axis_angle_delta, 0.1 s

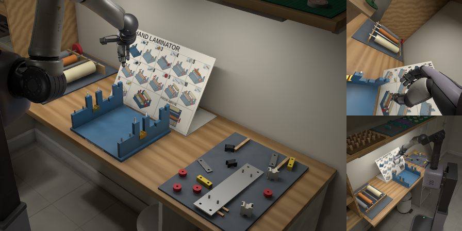R 469 -201 1092, 0 -1 -100, 83 56 -1, 29, tips 12 18 105, 17 60 105, 3 60 105, -11 61 102. Base. Camera -803 -885 1779, 79 30 -54, 37 -93 2

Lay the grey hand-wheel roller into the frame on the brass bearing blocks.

position: 0.0 0.0 0.0; gripper: 3.0; thumb: 0.0 0.0 0.0; ring: 0.0 0.0 0.0
base: 1.7 6.0 1.7
